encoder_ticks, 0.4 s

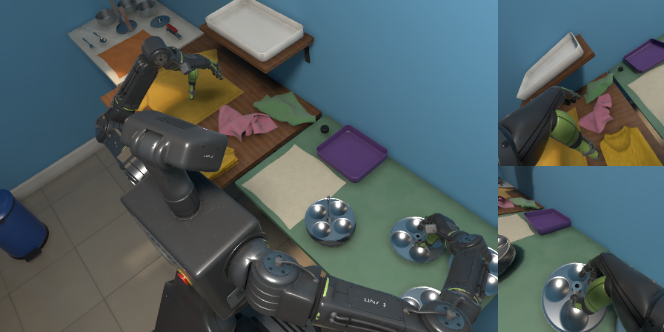R joints 64 61 -91 75 135 -40 -34, 503 -288 35, -22 45 -86, 90 43 0, 24, tips 15 20 124, 15 74 126, 6 44 74, -10 41 66, -21 39 59. L joints 9 72 30 120 76 -99 20, 377 430 318, 0 0 -100, -100 0 0, 96, tips 15 12 123, 21 -106 124, 4 -106 125, -13 -107 122, -28 -104 102. Torso joints 441. Base. Camera -121 -529 1182, 33 55 -77, 72 -67 -18
2780,2738,1017,2899,3584,1598,1667,24,15,20,124,15,74,126,6,44,74,-10,41,66,-21,39,59,2154,2863,2391,3409,2917,923,2271,96,15,12,123,21,-106,124,4,-106,125,-13,-107,122,-28,-104,102,441,0,0,2048

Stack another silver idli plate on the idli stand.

2780,2726,995,2880,3615,1607,1635,24,15,20,124,15,74,126,6,44,73,-10,41,65,-22,39,59,2155,2864,2389,3408,2918,924,2272,96,15,12,123,21,-106,124,4,-106,125,-13,-107,122,-28,-104,102,441,0,0,2048
